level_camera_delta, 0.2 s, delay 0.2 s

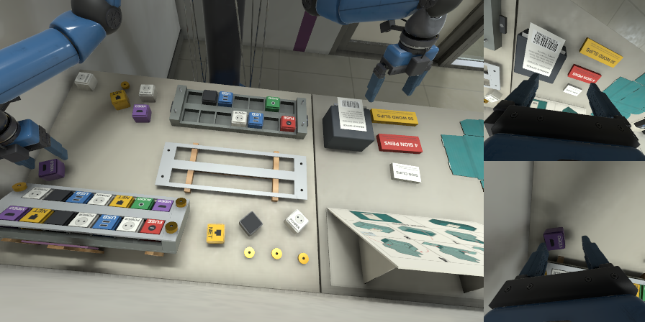R -457 569 249, 1 100 0, 94 -1 35, 66. L 415 473 417, 12 97 -22, 98 -8 18, 94. Base. Camera 644, 5 91 41, 100 -6 0

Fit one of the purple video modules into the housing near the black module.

R479511491500506501500 L500500500500500500500
